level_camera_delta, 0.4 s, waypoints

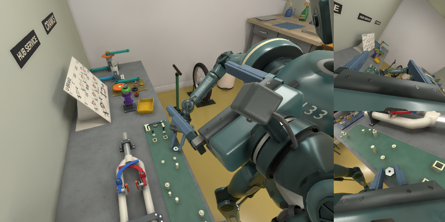R 8 675 548, -33 60 -73, -92 0 40, 31. L 50 160 243, -43 7 90, 82 -38 42, 110. Base. Camera 1518, -3 63 77, 100 5 0

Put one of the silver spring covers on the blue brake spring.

R500497500500500500488 B500500500
